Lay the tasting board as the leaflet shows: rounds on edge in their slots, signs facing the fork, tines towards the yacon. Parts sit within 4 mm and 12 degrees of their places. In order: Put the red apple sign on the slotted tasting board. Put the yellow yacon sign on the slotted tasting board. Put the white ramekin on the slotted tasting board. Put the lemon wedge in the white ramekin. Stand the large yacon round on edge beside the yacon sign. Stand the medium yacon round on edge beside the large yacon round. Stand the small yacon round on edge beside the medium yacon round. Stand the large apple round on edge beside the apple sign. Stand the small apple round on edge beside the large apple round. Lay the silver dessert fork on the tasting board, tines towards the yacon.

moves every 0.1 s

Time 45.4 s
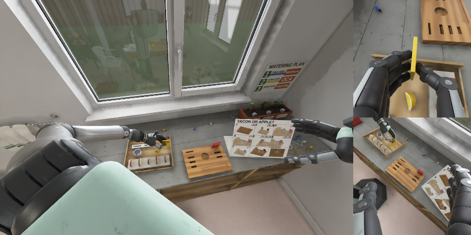C547 R600584303448566555558480579126t500425645i523574647m500574647r477574647e641563194 L481691364576563515519500402002t500512644i523492647m500492646r477492646e390589309 E531546

L553499488501499500500e516520504
L553499488501498500500e518520505
L554499488501498500500
L554500488501498500500
L553501488
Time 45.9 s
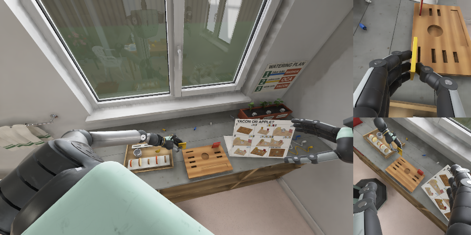C547 R600584303448566555558480579126t500425645i523574647m500574647r477574647e641563194 L511691358576563518522502402002t500512644i523492647m500492646r477492646e400601311 E531546

L549502488500499500500
L533510493
L515518496501499500500
L504514498
hold
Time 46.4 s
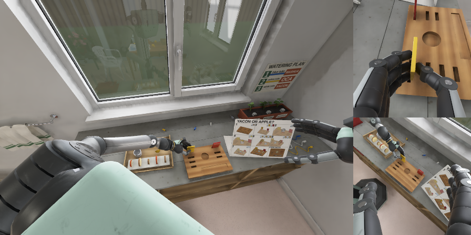C547 R600584303448566555558480579126t500425645i523574647m500574647r477574647e640563194 L524697356575563519523502403002t500512644i523492647m500492646r477492646e411611310 E531546

hold
hold
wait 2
L499499500
hold
Lt500495498i500504498
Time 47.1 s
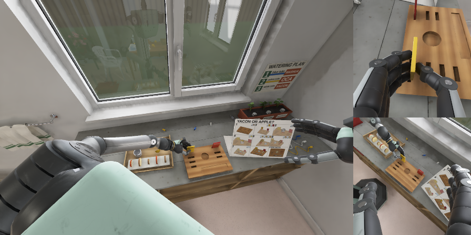C547 R600584303448566555558480579126t500425645i523574647m500574647r477574647e640563194 L524697356575563519523502403002t500512644i523492647m500492646r477492646e411611310 E531546

hold
hold
L498501502500499500500
L496503503501498500500
hold
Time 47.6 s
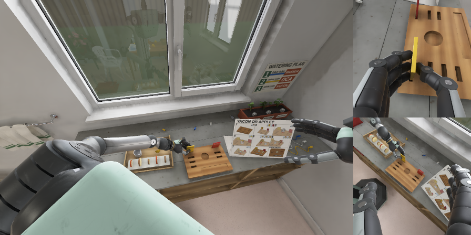C547 R600584303448566555558480579126t500425645i523574647m500574647r477574647e640563194 L523698357575563521524503403002t500512644i523492646m500492646r477492646e411612310 E531546

L499500500
hold
hold
hold
L499500500499500500500
hold
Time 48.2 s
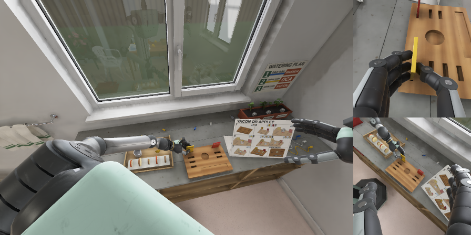C547 R600584303448566555558480579126t500425645i523574647m500574647r477574647e640563194 L523698357575563521525502403002t500512644i523492646m500492646r477492646e411612310 E531546

L500501500499501500500
L500503499
L499504499
L499504499
L499504499
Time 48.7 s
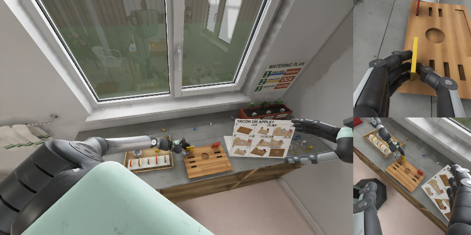C547 R600584303448566555558480579126t500425645i523574647m500574647r477574647e640563194 L523700357575563519524501403002t500512644i523492646m500492646r477492646e412613310 E531546

L499504499
L499504499
L500504499
hold
L499499499
L499499499
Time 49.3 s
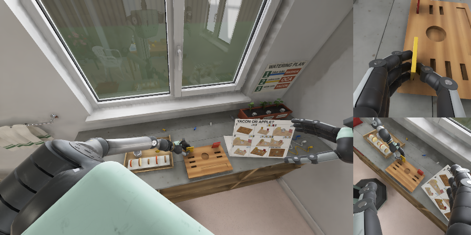C547 R600584303448566555558480579126t500425645i523574647m500574647r477574647e640563194 L523702357575563519524502403002t500512644i523492646m500492646r477492646e413613310 E531546

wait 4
Lm500502500
Lt500498499i500502499m500501500r500502499
Lt500501500i500499500m500500499r500499500
Lm500499500
Lt500501500i500499500m500499500r500499500
Lt500501500i500499500m500499500r500499500
Lt500502500i500498500m500498500r500498500
Lt500505500i500494500m500494500r500494500
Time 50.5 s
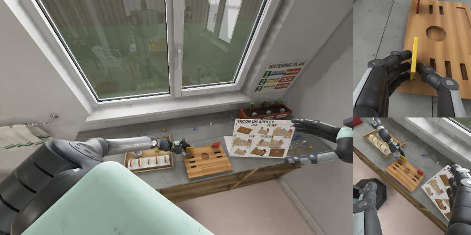C547 R600584303448566555558480579126t500425645i523574647m500574647r477574647e640563194 L523702357575563519524502403007t500515645i523490647m500490646r477490647e413613310 E531546

Lt500505500i500493500m500493500r500493500
Li500494500
Lt500501500
hold
hold
L500488499
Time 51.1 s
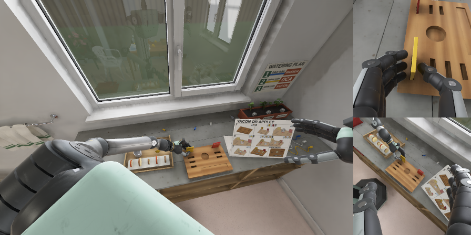C547 R600584303448566555558480579126t500425645i523574647m500574647r477574647e640563194 L523702357575563519524502403017t500518645i523483647m500484646r477483647e413613310 E531546

L500471499t500501500i500499500m500499500r500499500
L493461499500500501500t500504500i500496500m500496500r500496500
L484458499500499502500t500508500i500492500m500492500r500492500
L472471498499499504500t500510500i500490500m500490500r500490500
L459488498498500506500t500512500i500488500m500488500r500489500
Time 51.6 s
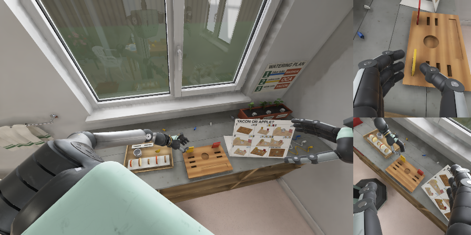C547 R600584303448566555558480579126t500425645i523574647m500574647r477574647e640563194 L516685357572566520525502403029t500524645i523477647m500477646r477477647e402603311 E531546

L451498499498499507500t500512500i500488500m500488500r500488500
L448502498497499507500t500513500i500488500m500488500r500488500
L449502498497499507500t500512500i500489500m500489500r500489500e480469501
L450502498498499507500
L450502498498499507500
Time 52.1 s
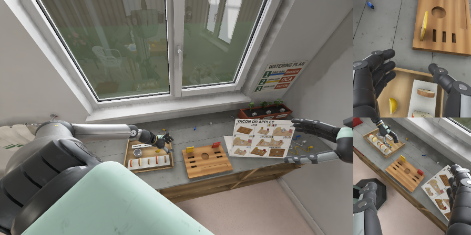C547 R600584303448566555558480579126t500425645i523574647m500574647r477574647e641563194 L489685356563576518527501404062t500540645i523461647m500461646r477461647e389586311 E531546

L449502498498499508500
L450502498497499508500
L449502498497499508500
L450502498497499507500
L449502498498499507500
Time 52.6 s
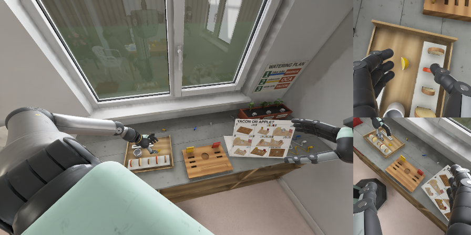C547 R600584303448566555558480579126t500425645i523574647m500574647r477574647e641563194 L463687355552584516529500404065t500542645i523459647m500459646r477460647e383569310 E531546

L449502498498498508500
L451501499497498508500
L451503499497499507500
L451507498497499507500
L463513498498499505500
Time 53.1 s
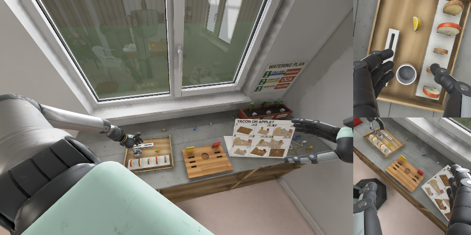C547 R600584303448566555558480579126t500425645i523574647m500574647r477574647e641563194 L432690355538592512531499405065t500542645i523459647m500459646r477460647e381559310 E531546

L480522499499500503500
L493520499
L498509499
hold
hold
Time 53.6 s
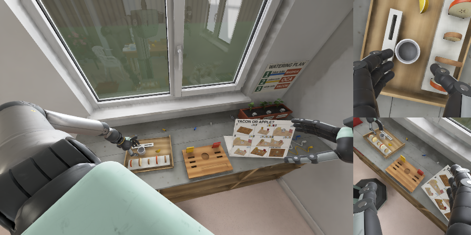C547 R600584303448566555558480579126t500425645i523574647m500574647r477574647e641563194 L427697354536593511531499405065t500542645i523459647m500459646r477460647e382565309 E531546

hold
hold
L503493501500495500500
L505489503500491500500
L507491504501488500500
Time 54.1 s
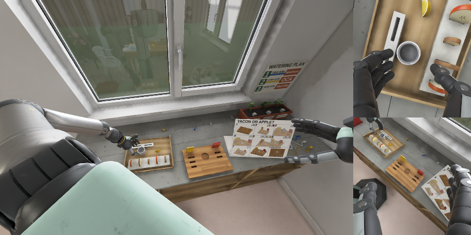C547 R600584303448566555558480579126t500425645i523574647m500574647r477574647e641563194 L428695355535593513538499407065t500542645i523459647m500459646r477460647e382562310 E531546

L509496505501486500500
L509499505500485500500
L508500505500486500500
L507505504500489500500
L505509503500492500500
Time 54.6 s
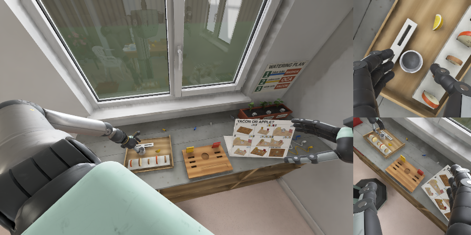C547 R600584303448566555558480579126t500425645i523574647m500574647r477574647e641563194 L432695359530593522560499420065t500542645i523459647m500459646r477460647e382564310 E531546

L502507500
L500501499
hold
hold
L500503499498500504500
L500508500495500508500
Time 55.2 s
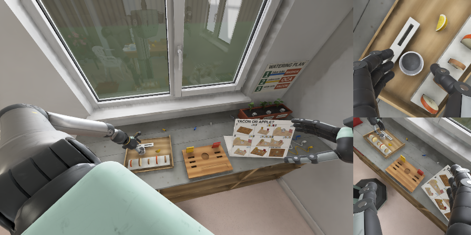C547 R600584303448566555558480579126t500425645i523574647m500574647r477574647e641563194 L433698359527594521562499422065t500542645i523459647m500459646r477460647e382568310 E531546

L500512501493500510500
L500514501492500510500
L500516500494500507500
L500516499
L500509498
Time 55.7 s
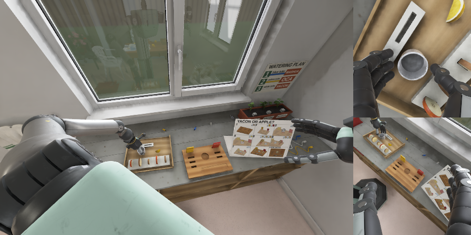C547 R600584303448566555558480579126t500425645i523574647m500574647r477574647e641563194 L433706359515598511562499422065t500542645i523459647m500459646r477460647e387581310 E531546

L500502498500500501500
hold
Lt500498500i500502500m500502500r500502500
Lt500495500i500505500m500505500r500505500
Lt500491500i500509500m500509500r500509500
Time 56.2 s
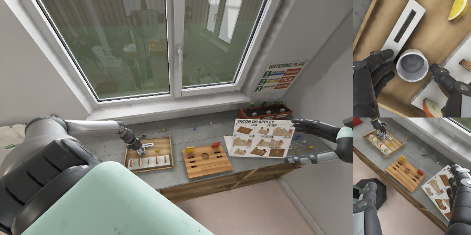C547 R600584303448566555558480579126t500425645i523574647m500574647r477574647e641563194 L433707359514598510562499422063t500541645i523461647m500461646r477461647e387582310 E531546

Lt500489500i500511500m500511500r500511500
Lt500495500i500503500m500503500r500503500
hold
Lt500495499i500499499m500503499r500499499
hold
Lt500493499i500503500m500506500r500503500
Lt500494499i500503500m500507499r500503500
hold
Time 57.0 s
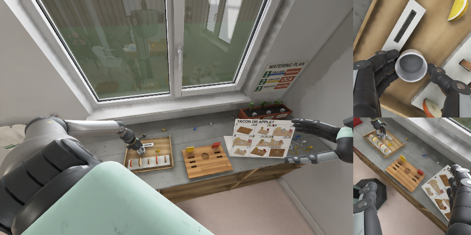C547 R600584303448566555558480579126t500425645i523574647m500574647r477574647e641563194 L433707359514598510562499422052t500534645i523470646m500464647r477470646e387582310 E531546

Lt500494499i500502500m500508499r500502500
hold
L500497499m500509499
L500485499
L501471499
L506459498500501500500
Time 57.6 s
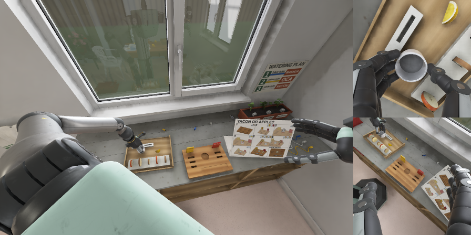C547 R600584303448566555558480579126t500425645i523574647m500574647r477574647e641563194 L433699359514598511562500422052t500534645i523471646m500465647r477471646e386576311 E531546

L514453496500502500500
L526455496500504500500
L537464496500506500500
L545477495499507500500
L549487495499507500500e517531510
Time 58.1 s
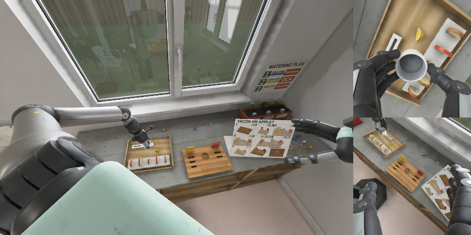C547 R600584303448566555558480579126t500425645i523574647m500574647r477574647e641563194 L452680357515598509554499416052t500534645i523471646m500465647r477471646e385571313 E531546

L552494495500508500500e523536513
L553498495500508500500e529539514
L552500495500508500500e533538514
L552500495500508500500e537534515
L554500494500508500500e541531516
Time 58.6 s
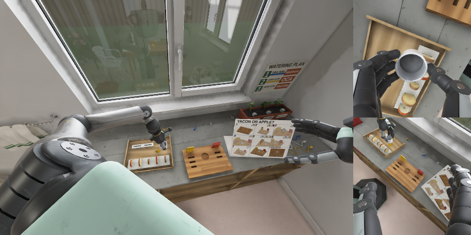C547 R600584303448566555558480579126t500425645i523574647m500574647r477574647e641563194 L481679355517598506540499409052t500534645i523471646m500465647r477471646e401590320 E531546

L553499494500508500500
L553499494500508500500
L553500495500508500500
L553500495500508500500e548508517
L553499495500508500500e548503517
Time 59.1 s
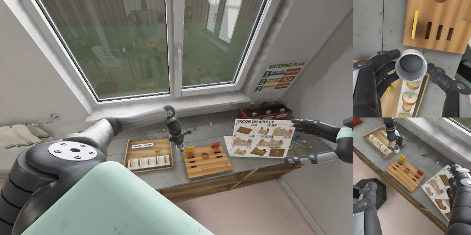C547 R600584303448566555558480579126t500425645i523574647m500574647r477574647e640563194 L508680353517598504527499404052t500534645i523471646m500465647r477471646e425601329 E531546

L552499495500508500500e549503513
L552500494500508500500e550499512
L553499495500508499500e551496510
L552501495500508499500e552498505
L549508495500507500500e552501499
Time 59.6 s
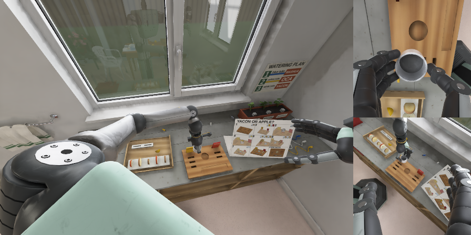C547 R599584303448566555558480579126t500425645i523574647m500574647r477574647e640563194 L540680350518598500510498401052t500534645i523471646m500465647r477471646e452600335 E531546

L547517495500507500500
L535530496500505499500
L522538498501503499500
L509537499
L502528500
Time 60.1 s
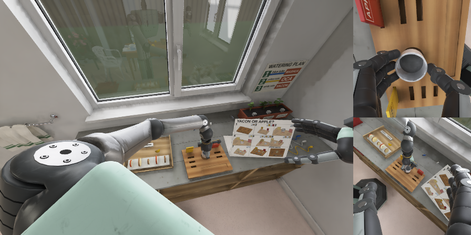C547 R599584303448566555558480579126t500425645i523574647m500574647r477574647e640563194 L555697349517599499503498400052t500534645i523471646m500465647r477471646e472604329 E531546

L498516500
hold
hold
hold
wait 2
L498499499
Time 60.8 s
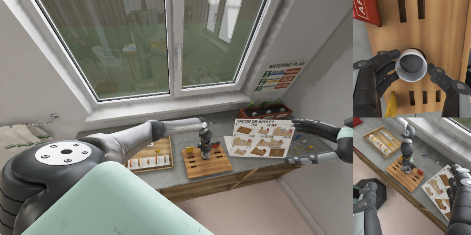C547 R599584303448566555558480579126t500425645i523574647m500574647r477574647e640563194 L555700349518598500503499400052t500534645i523471646m500465647r477471646e473605328 E531546

hold
hold
L498498500
hold
L499499499
L499499497501501500500
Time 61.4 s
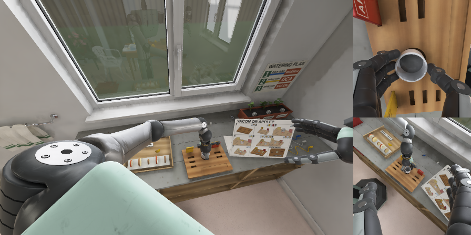C547 R599584303448566555558480579126t500425645i523574647m500574647r477574647e640563193 L555700349518598500503499400052t500534645i523471646m500465647r477471646e473605328 E531546

L499499495502502500500
hold
L499500499
L499502500
L499503499
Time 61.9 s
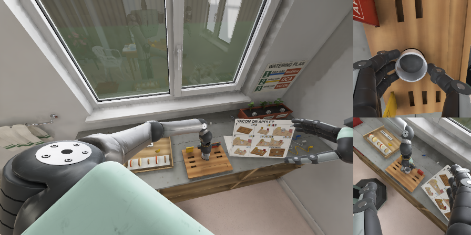C547 R599584303448566555558480579126t500425645i523574647m500574647r477574647e640563194 L555701348518598501502501400052t500534645i523471646m500465647r477471646e472606328 E531546

L498504499
L498504499
L499503499
L499503499
L498504500
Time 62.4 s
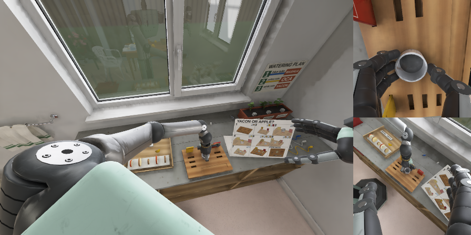C547 R599584303448566555558480579126t500425645i523574647m500574647r477574647e640563194 L555703348518598501502501400052t500534645i523471646m500465647r477471646e473606327 E531546

L498504500
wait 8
Lt500497500m500505500
Lt500499500m500501500
Lt500501500i500499500m500499500r500499500
hold
Lt500501500i500498500m500499500r500498500
Lt500502500i500498500m500499500r500498500
Lt500505500i500495500m500495500r500494500
Lt500506500i500491500m500495500r500488500
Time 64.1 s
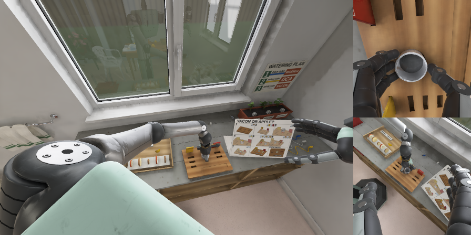C547 R599584303448566555558480579126t500425645i523574647m500574647r477574647e640563194 L555704348518598501502501400057t500537645i523469646m500462647r477469646e473607327 E531546

Lr500487500
Lm500499500r500489500
Lt500501500m500501500r500493500
Lm500502499r500499500
L498491499t500497500i500503501m500503500r500504501
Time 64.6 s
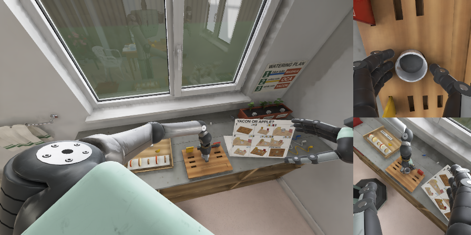C547 R599584303448566555558480579126t500425645i523574647m500574647r477574647e640563194 L555704348518598501502501400064t500541645i523461646m500459647r477456646e473607327 E531546

L498475499t500493500i500507501m500506500r500508501
L493462501500499499500t500490500i500510500m500508500r500511500
L484456502500497499500t500488500i500512500m500510500r500512500
L472461503500496499500t500488500i500512500m500511500r500512500
L461473505499495499500t500489500i500505500m500512500r500512500
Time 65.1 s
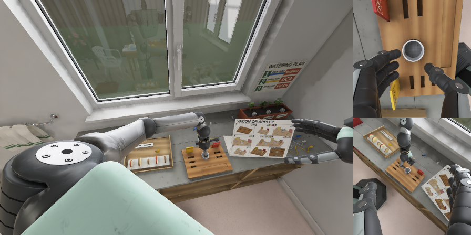C547 R599584303448565555558480579126t500425645i523574647m500574647r477574647e640563194 L548686349519598502505501400042t500530645i523474647m500470647r477470647e462604332 E531546

L453485506499493499500t500495500i500505500m500505500r500505500
L450495506499493498500t500496500i500504500m500505500r500505500e451497501
L448501506500493498500t500497499i500503499m500501499r500501499e450495498
L448503507500493498500t500494498i500503499m500503499r500503499
L450503506500493498500t500499500i500501500m500502500r500502500
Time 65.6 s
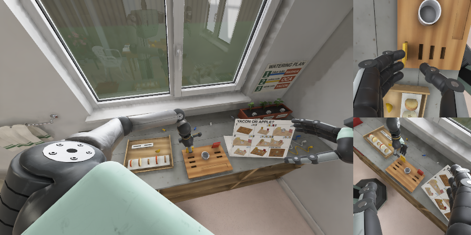C547 R600584303448566555558480579126t500425645i523574647m500574647r477574647e640563193 L522684352522597505519500402026t500522644i523479646m500478646r477478646e434602331 E531546

L450502506500493498500t500498500i500501500m500501500r500501500
L450502506500493498500t500496499i500503500m500502500r500502500
L449503506500493498500t500501500i500499500m500499500r500499500
L449503506500492498500i500499500m500501500r500501500
L449502507500492498500t500503501
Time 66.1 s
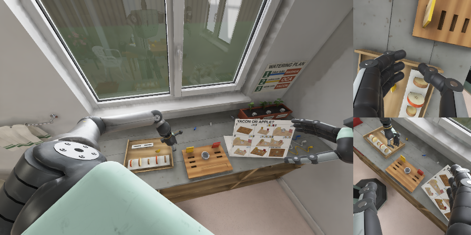C547 R600584303448566555558480579126t500425645i523574647m500574647r477574647e640563194 L494686356524597508533500406024t500520644i523480646m500479646r477479646e409595324 E531546

L451502506500493498500
L451502506501493498500
L453508506501493498500
L459519505501494498500e483486491
L470527503500496499500e493497495
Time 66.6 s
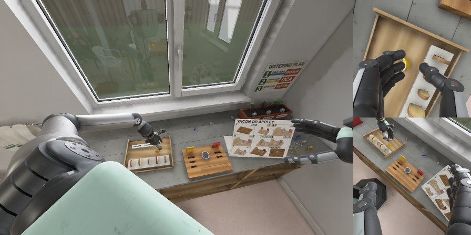C547 R600584303448566555558480579126t500425645i523574647m500574647r477574647e641563194 L469691360526596512545499411025t500522645i523480646m500480646r477480646e393583317 E531546

L484529502500498499500
L495523501
L499511499
hold
hold
